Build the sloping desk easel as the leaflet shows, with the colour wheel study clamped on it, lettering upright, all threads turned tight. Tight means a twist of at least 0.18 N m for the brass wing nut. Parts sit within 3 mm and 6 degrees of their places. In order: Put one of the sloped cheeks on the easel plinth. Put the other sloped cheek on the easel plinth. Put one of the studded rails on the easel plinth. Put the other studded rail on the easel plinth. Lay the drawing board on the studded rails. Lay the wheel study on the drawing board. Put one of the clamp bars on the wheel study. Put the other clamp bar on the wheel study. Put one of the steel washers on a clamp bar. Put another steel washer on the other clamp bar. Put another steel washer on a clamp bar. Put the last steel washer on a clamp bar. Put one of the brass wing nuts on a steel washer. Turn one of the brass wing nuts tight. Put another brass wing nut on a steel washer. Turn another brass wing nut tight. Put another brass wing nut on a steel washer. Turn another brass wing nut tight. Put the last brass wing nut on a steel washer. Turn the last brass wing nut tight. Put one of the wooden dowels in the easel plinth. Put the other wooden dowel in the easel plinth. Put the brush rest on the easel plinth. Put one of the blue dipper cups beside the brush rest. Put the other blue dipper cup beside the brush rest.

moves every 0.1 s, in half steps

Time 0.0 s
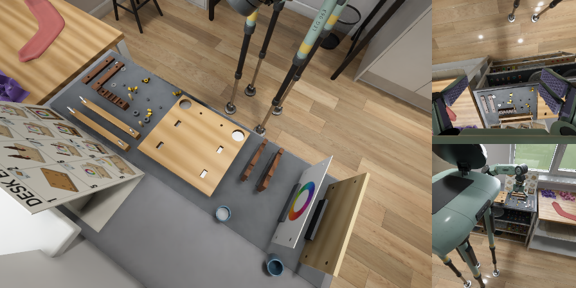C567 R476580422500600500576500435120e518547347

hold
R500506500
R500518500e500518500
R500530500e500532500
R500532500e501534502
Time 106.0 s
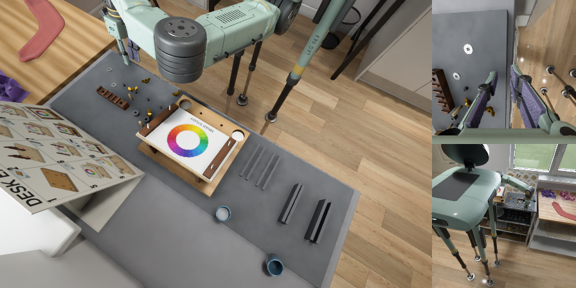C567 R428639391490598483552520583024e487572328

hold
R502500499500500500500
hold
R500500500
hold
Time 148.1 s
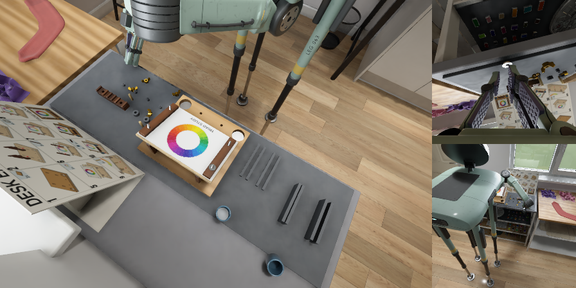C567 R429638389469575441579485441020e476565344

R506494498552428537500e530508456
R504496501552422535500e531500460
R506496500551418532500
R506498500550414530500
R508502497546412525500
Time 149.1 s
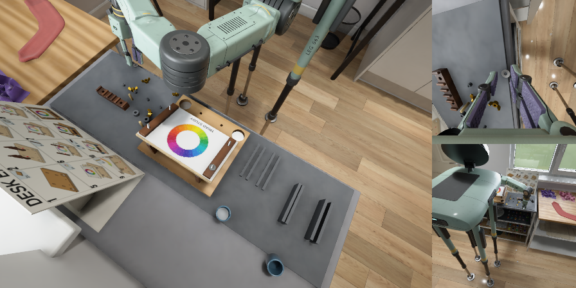C567 R432639388488597481559523578024e489578325

R501506502507482502500
R500502500502494499500
hold
hold
R500508500
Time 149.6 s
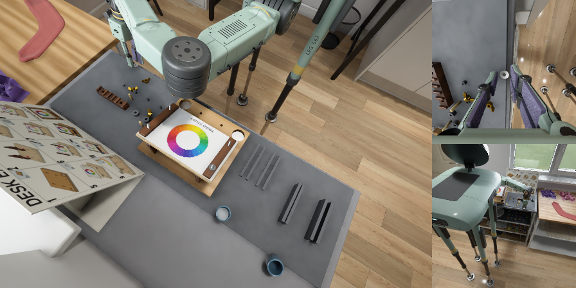C567 R432640389490598483552520583024e490579324

R502514499
R502516499
R500512500
R500510500
R500512500
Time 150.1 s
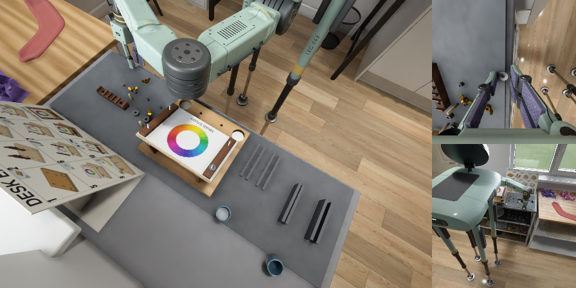C567 R432642388489598483552520583024e490581324

hold
hold
R497512499502500499492
R497512497
R497512497
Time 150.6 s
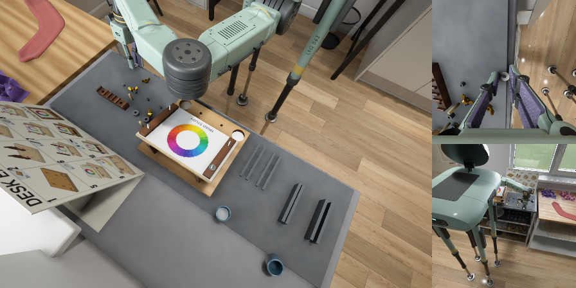C567 R432642388488598482552521583016e490580324

R497512499
R500508500
R500506500
hold
hold
R499494496
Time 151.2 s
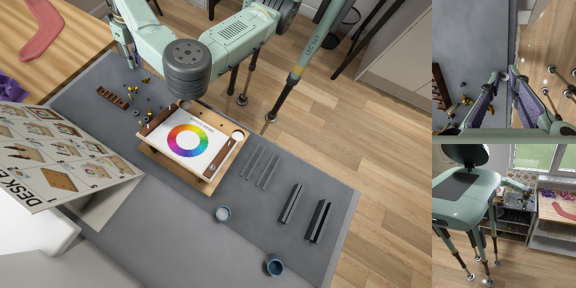C567 R432642388489598483552521583016e490580324

R496480487
R487474462
R481478437
R479490418
R479498417
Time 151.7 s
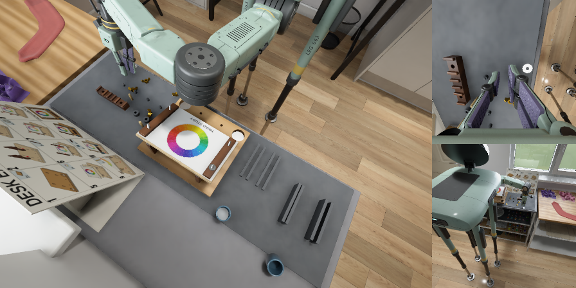C567 R428637374489598483552520583016e496578319

R480500429
R486500446
R493502473
R497504491
R500506500
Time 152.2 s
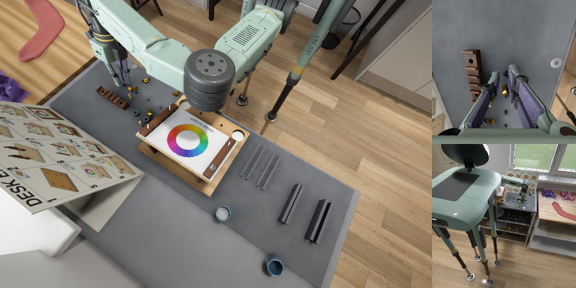C567 R425638364489598483552520583016e501579316

R500506500
R500508500
R500508500
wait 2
R500500500
hold
R500498500500500500540
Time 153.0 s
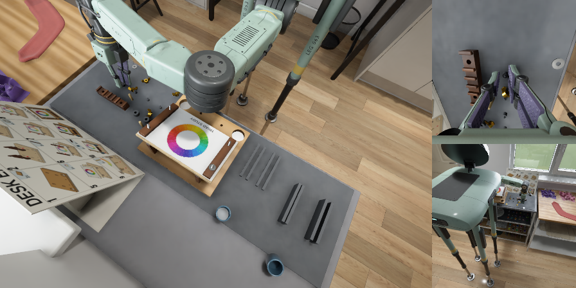C567 R425639364489598483552520583016e501580316

R500482500500498500540e500498500
R499464498502490499540
R497456492507466502540
R492456484512440504540
R489464474515420506533
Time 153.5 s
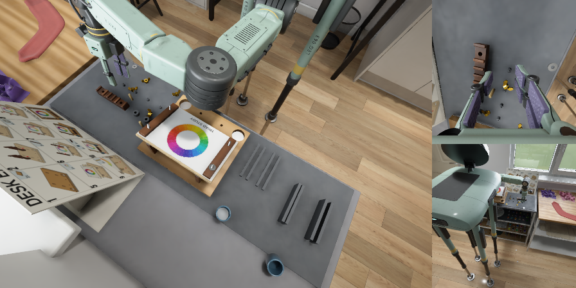C567 R425631363491599486531516594046e502577316

R487468466516408505500
R488472464516402503500
R488472464516400503500
R486472465515400499500e502498499
R485474463512402498500
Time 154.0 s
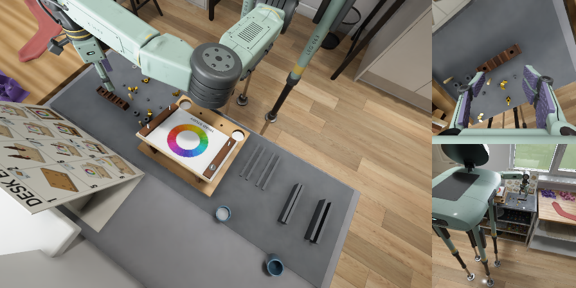C567 R422623353497600495447503585070e503575316

R487496468509420497500
R491518478506442498500
R496534487504468499500
R498536494
R500524500
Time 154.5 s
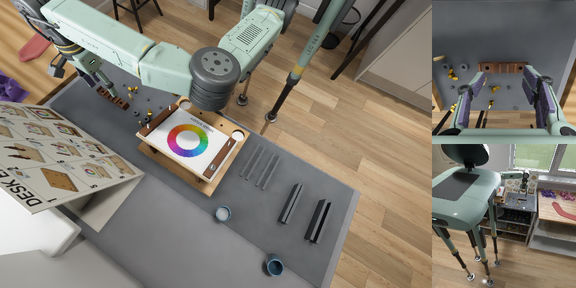C567 R420626348500600500415500553070e503577315

hold
hold
hold
R500518500
R500536500
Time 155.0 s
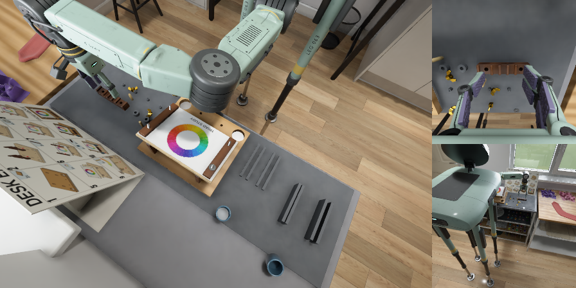C567 R420629348500600500416500554070e503578315

R500544500
R502536499
R502522499
hold
hold
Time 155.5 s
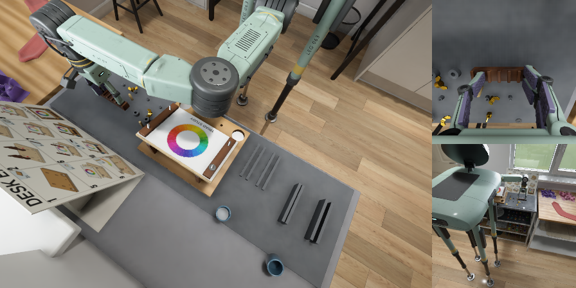C567 R420637348500600500416500554070e503582315

hold
R500500500500500500460
R500500500500500500460
R500500500500500500460
R500500500500500500460
R500500500500500500460
